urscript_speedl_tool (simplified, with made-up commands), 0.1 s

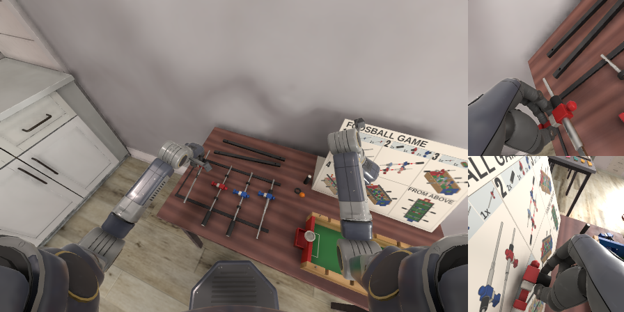R 446 553 341, 17 94 30, 87 0 -50, 6, tips 15 31 124, 16 60 125, 6 44 67, -9 40 60, -20 38 55. L -162 622 433, -16 98 6, -35 0 -94, 8, tips 15 -35 123, 24 -59 125, 6 -57 124, -10 -41 59, -20 -38 54. Base. Head 0 53. Camera 701, 0 80 60, 100 0 0

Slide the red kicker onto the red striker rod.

right: speedl(in_tool([0.000, 0.000, 0.000, 0.00, 0.00, 0.00]), a=5)
right: rq_move(255)
right: set_thumb([0.000, 0.000, 0.000])
right: set_index([0.000, 0.000, 0.000])
right: set_middle([0.000, 0.000, 0.000])
right: set_ring([0.000, 0.000, 0.000])
right: set_little([0.000, 0.000, 0.000])
left: speedl(in_tool([0.000, 0.000, 0.000, 0.00, 0.00, 0.00]), a=5)
left: rq_move(255)
left: set_thumb([0.000, 0.000, 0.000])
left: set_index([0.000, 0.000, 0.000])
left: set_middle([0.000, 0.000, 0.000])
left: set_ring([0.000, 0.000, 0.000])
left: set_little([0.000, 0.000, 0.000])
set_base([0.000, 0.000, 0.00])
set_head([0.00, 0.00])
